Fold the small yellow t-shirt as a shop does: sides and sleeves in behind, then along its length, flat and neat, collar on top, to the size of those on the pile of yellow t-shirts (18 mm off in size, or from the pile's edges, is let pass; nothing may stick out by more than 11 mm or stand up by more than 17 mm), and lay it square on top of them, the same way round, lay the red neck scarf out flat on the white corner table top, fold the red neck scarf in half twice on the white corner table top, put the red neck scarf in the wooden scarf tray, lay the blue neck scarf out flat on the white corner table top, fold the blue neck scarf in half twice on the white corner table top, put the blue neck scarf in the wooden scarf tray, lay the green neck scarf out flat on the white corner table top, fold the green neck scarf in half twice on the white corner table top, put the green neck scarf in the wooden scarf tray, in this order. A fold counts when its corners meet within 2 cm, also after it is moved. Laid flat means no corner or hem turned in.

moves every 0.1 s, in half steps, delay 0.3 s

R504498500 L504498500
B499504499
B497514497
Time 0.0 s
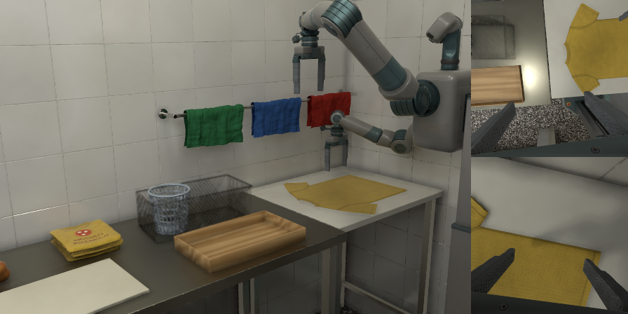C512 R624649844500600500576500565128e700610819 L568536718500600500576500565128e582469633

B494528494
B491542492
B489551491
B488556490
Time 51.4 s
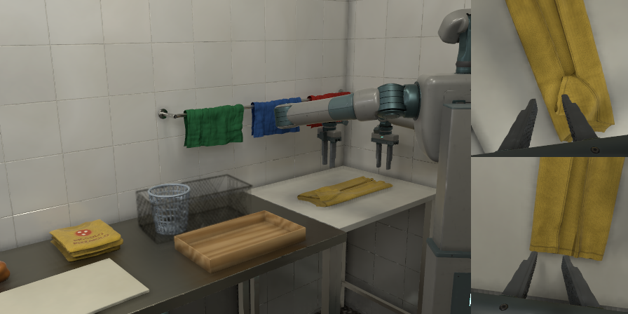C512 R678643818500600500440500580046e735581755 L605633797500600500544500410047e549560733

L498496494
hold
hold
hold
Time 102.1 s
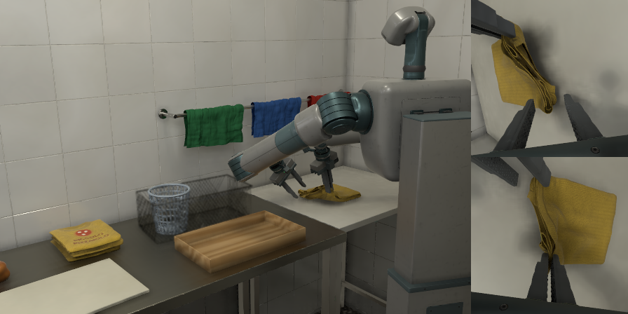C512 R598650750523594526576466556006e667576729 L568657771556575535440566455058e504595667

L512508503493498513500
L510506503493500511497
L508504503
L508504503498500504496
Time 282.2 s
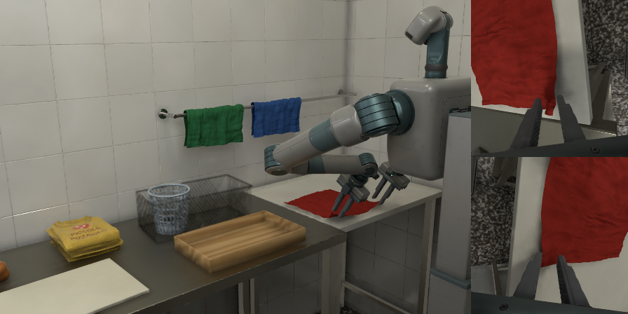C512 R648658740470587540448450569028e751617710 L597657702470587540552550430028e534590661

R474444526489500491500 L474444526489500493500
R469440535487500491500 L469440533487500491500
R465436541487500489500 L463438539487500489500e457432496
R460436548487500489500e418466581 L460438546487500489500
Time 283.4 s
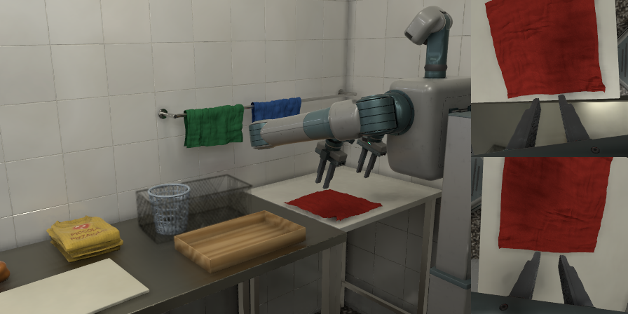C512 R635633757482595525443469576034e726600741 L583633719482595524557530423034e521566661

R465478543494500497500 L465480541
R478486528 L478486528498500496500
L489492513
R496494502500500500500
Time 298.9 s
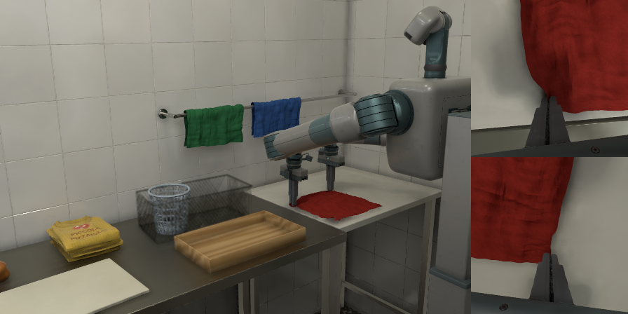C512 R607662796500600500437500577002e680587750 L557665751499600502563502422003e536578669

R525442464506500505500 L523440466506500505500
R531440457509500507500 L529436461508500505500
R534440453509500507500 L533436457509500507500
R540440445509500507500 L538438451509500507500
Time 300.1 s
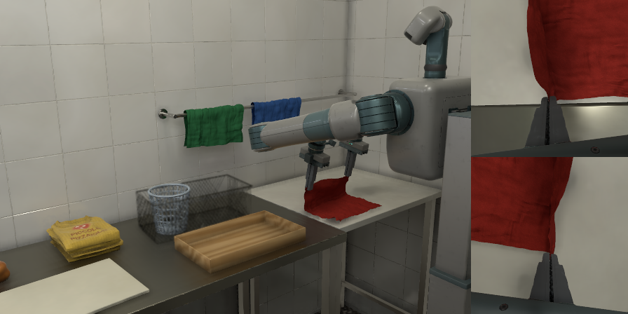C512 R623639775488598515438481576002e714586752 L572641732488598516562520424003e521568660

R558522421509500509500 L554518429511500507500
R554532423509500507500 L550528432511500507500
R548540430511500507500 L547536436511500507500
R545546436511500507500 L543542444509500507500
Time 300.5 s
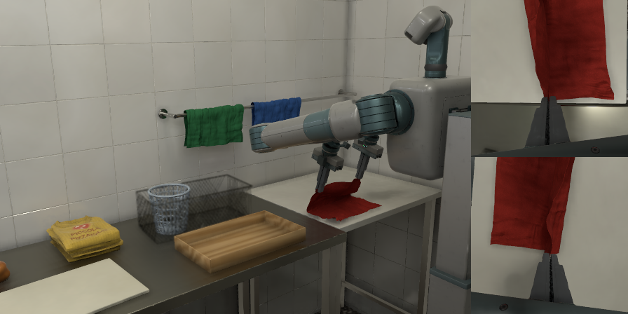C512 R634639761482596522440472575002e728587748 L582640719482596522560528425003e522569660

R541550442511500507500 L540548448509500507500
R536550449509500507500 L534550455509500507500
R530552455509500507500 L529548461509500507500
R525550462507500507500 L523546466506500505500
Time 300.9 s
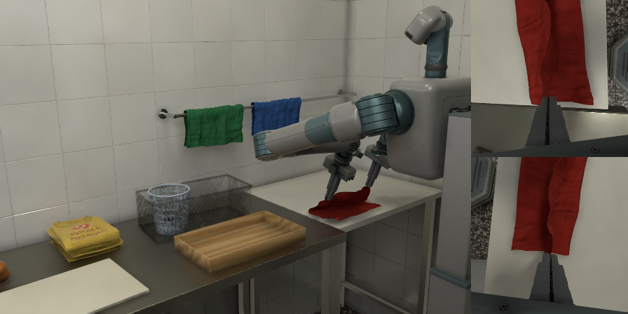C512 R642645750479594527441465573002e739590742 L590646710478594527559535427003e525576660

R519546468507500507500 L520544470506500505500e522534500
R516542475506500505500 L516540477506500505500
R512534479506500503500 L512534481
R507522485 L509522487
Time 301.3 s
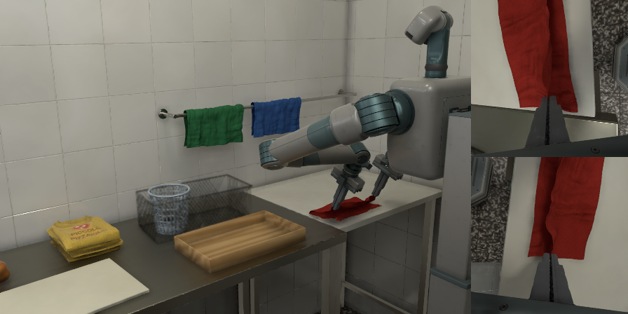C512 R647654744475592531443460571002e747594735 L595654704475591531558540429003e530584661

hold
hold
R500500498
hold
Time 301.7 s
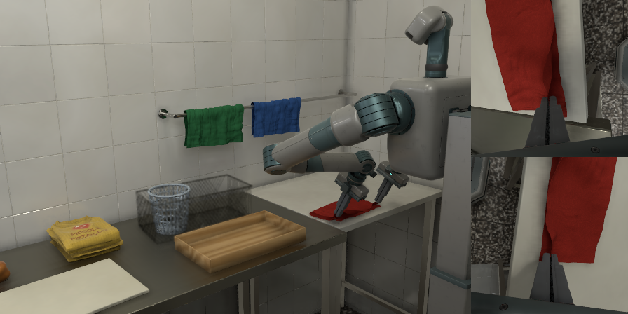C512 R649659741473590534444457570002e751596731 L597659701473590534557543430003e533589660

hold
R500500496 L496500498
L492502501
R498502496 L488506503
R496504496 L486506505
R496506496 L486506505
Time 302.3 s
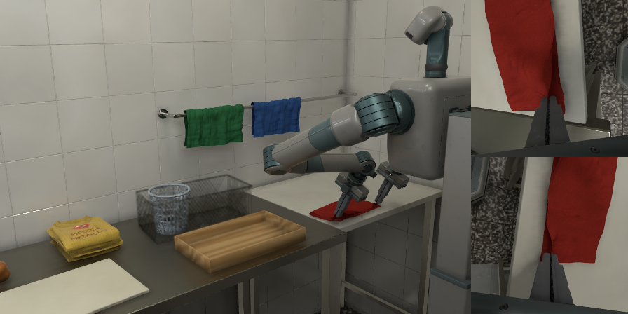C512 R649660741473590534444457570002e751596731 L597660701473590534557543430003e533589660

R498506496 L486506505
R498504496 L488506503
R498502496500500502512 L490504503502500500512
L494500501
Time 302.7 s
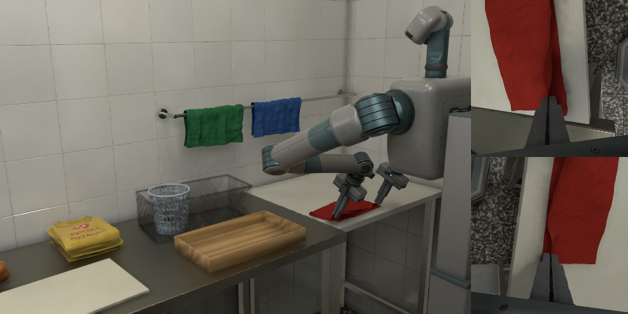C512 R649661741473590534444457570002e750597731 L595661702473590534557543430003e532589659

R500496496502500500520 L496494500502500500511
R500494498 L498492498
R500492496500500500504 L498490498500500500506
R500492498500500500500 L500490496
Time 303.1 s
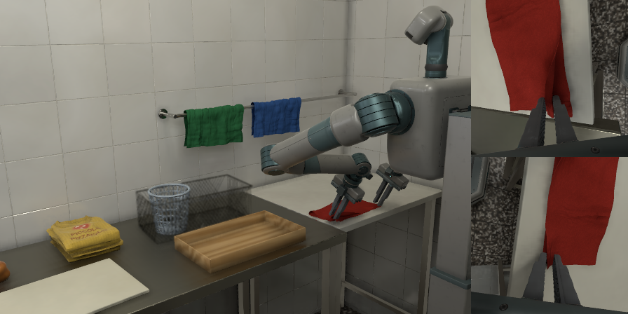C512 R648662740472590534444456570014e750597731 L593662703473590534557544430015e531589658

L500490496
hold
hold
hold
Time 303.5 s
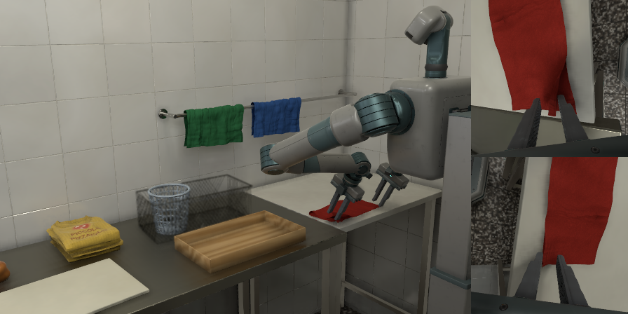C512 R648661740473590534444456570026e750597731 L593661703473590534557544430032e530588659

hold
R503486490500500500503 L498500498496500496500
R509474485500500500504 L500500498489500493500
R512460481 L500500498483500487500
R511452485498500498503 L500498496478500482500
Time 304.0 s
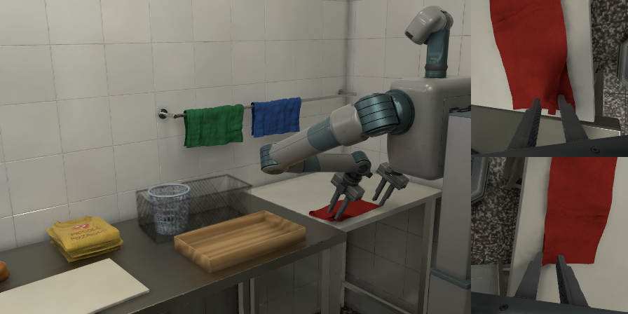C512 R649661740473590534444456570026e750597731 L593660703473590534557544430032e530588659

R507448489491500493500 L500500496476500480500
R502446500487500489500 L499500494474500478500
R497448510483500485500 L501500494474500478500
R492452519483500485503 L500498496474500478500
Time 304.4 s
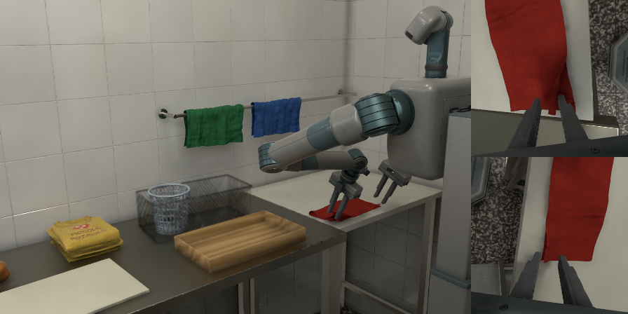C512 R650656738473590534444456570033e752595731 L593660703478594527559535427032e528586658

R488458523483500485500 L502496496478500480500
R486464523485500489500 L500496496481500484500
R491476517
R495486508496500496500 L500498496494500495500
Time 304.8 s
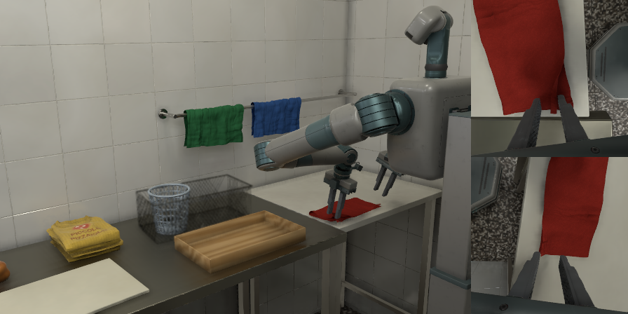C512 R650648740479594527441466573036e747591737 L593660703489599513562517423032e525584656

hold
hold
hold
hold
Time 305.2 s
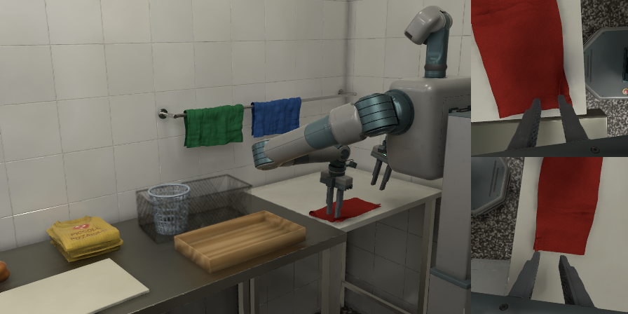C512 R648643743483596520440474575036e743589741 L593660702496600504563506422032e524583655

L505500488500500498492e498496502
L510500479498500498500e498498500
L510504477
L505508484
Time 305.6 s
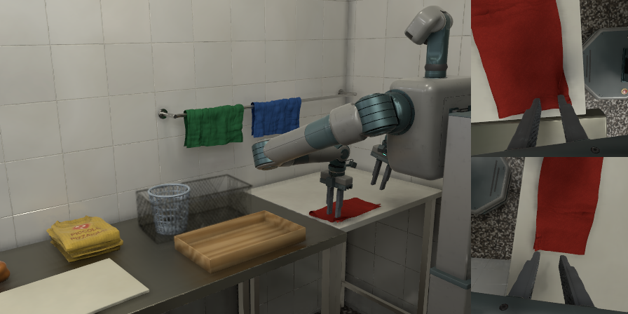C512 R648643743484597520440474575036e743589741 L593660702497600504563505422032e524583655

L501512490
L498514496
L498514498
L500512498500500500496
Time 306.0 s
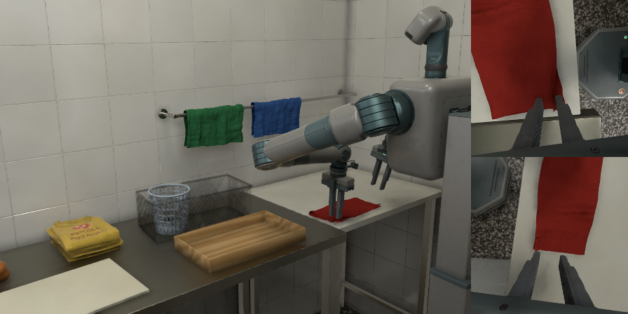C512 R648643743484597520440474575036e743589741 L595661700497600503563504422024e524583655

L502508496
L503502494500500500496
L503500492
L503498492500500500496
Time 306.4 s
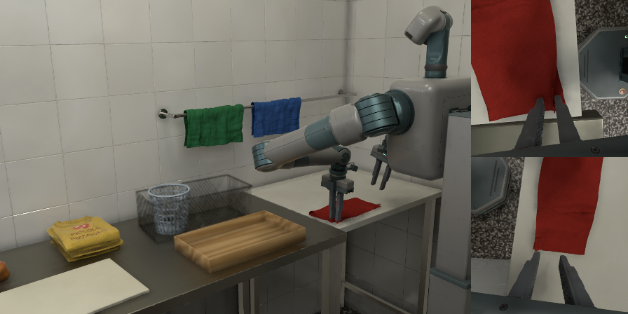C512 R648643743484597520440474575036e743589741 L594663700497600503563504422020e524584654

L503498492
L503498492500500498488
L503498492
L503498492
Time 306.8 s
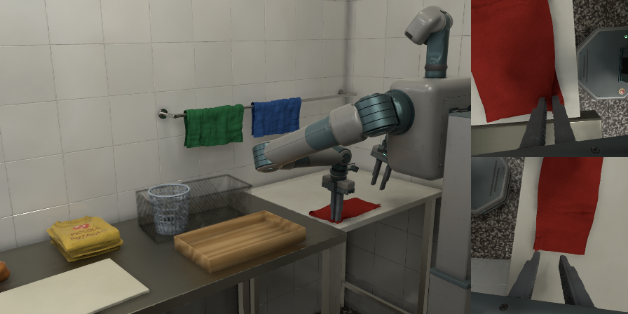C512 R648643743484597520440474575036e743589741 L595664699497600503563504422012e524585654

hold
hold
hold
hold
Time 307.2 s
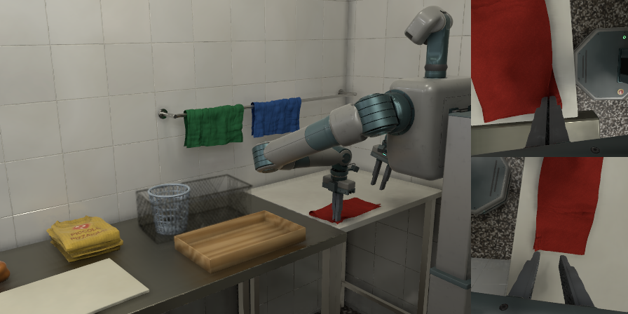C512 R648643743484597520440474575036e743589741 L596664698498600502563503422002e524585654

L500496496506502505500
L500492498511504509500
L500486498519506512500
L498482500521506514500
L496480500526508518500
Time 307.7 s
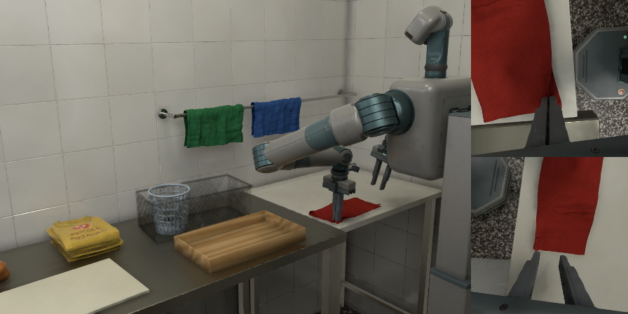C512 R648643743484597520440474575036e743589741 L596664698497600504563505422002e524585654

L496478502528508522500
L494478502532510523500
L494476504534510525500
L494478504536510525500
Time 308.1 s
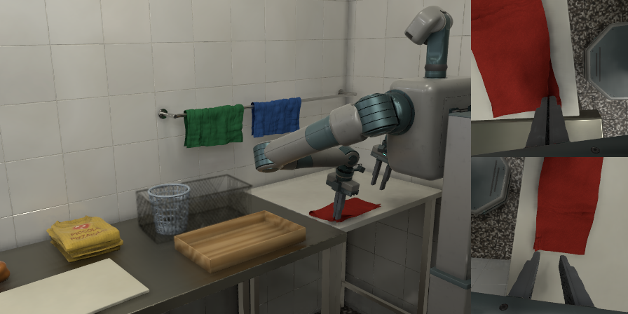C512 R648643743484597520440474575036e743589741 L595661698489598516559519421002e525585655

L495478506538510525500
L493478507540510525500e521512514
L493478509542510525500e521512514
L491478511544510524500
